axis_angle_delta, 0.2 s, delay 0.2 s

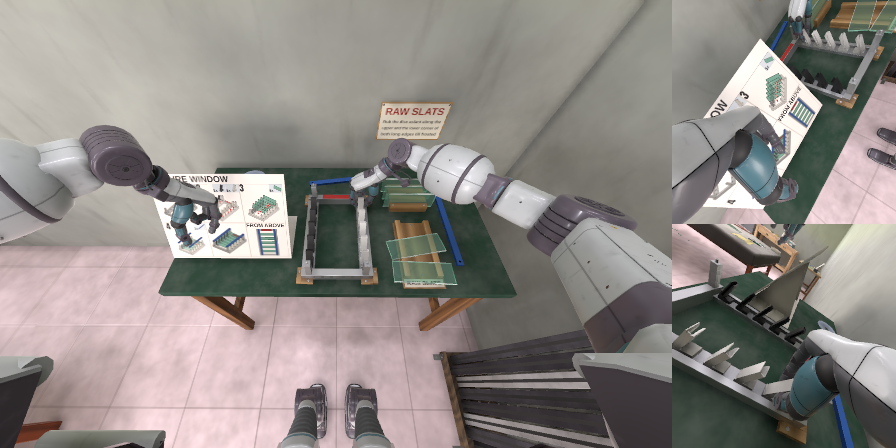R 695 -95 60, -1 3 -100, 2 100 3, 6, tips 22 39 153, 24 74 155, 9 56 78. L 442 365 224, -37 20 -91, -80 43 42, 30, tips 21 -23 153, 22 -93 155, 9 -54 92. Base. Head 0 54. Camera 113 0 728, 58 0 -81, 0 -100 0

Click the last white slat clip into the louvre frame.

right position: 0.1 0.0 0.4; rotation: -0.89 0.46 -0.03 0.2; gripper: 0.0; thumb: 0.2 2.0 -0.6; index: 0.3 -2.0 -0.7; middle: 0.0 0.0 0.0
left position: 0.2 0.0 0.0; gripper: 3.1; thumb: 0.0 0.0 0.0; index: -0.1 -0.1 0.0; middle: 0.0 0.0 -0.1
base: 0.0 0.0 0.0
